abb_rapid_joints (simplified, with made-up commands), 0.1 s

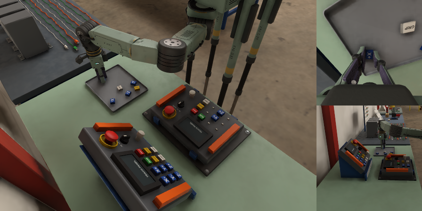R joints -28 103 89 104 77 88 -51, 676 -206 25, 0 -1 -100, 41 91 0, 20. Torso joints 572. Base. Camera 962 545 716, -41 -49 -77, -74 67 -3
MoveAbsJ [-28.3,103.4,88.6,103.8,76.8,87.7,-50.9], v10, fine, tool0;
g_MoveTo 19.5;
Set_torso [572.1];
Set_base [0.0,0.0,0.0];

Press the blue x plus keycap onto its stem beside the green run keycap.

MoveAbsJ [-29.1,104.1,87.6,104.0,75.8,88.5,-50.1], v40, fine, tool0;
g_MoveTo 0.5;
Set_base [0.0,-0.1,0.0];
